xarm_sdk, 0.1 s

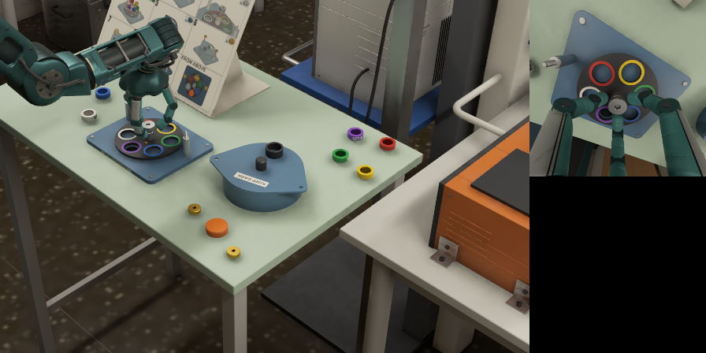R 520 105 933, 0 0 -100, 13 -99 0, 35, tips 0 -26 152, 22 13 152, -22 13 152. Base. Camera -206 -1254 1979, 48 63 -61, 80 -60 1
arm.set_servo_cartesian([519.6, 105.1, 933.5, 179.8, -0.1, 7.6])
arm.set_gripper_position(199)
arm.move_thumb(0.0, -25.9, 152.4)
arm.move_index(22.0, 12.7, 152.2)
arm.move_middle(-22.2, 12.8, 152.4)
base.move(0.0, 0.0, 0.0)

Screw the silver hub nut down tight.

arm.set_servo_cartesian([519.8, 106.1, 934.4, 180.1, 0.3, 28.1])
arm.set_gripper_position(153)
arm.move_thumb(0.0, -20.9, 152.4)
arm.move_index(18.0, 10.7, 152.2)
arm.move_middle(-18.2, 10.8, 152.4)
base.move(-0.1, 0.0, 0.0)
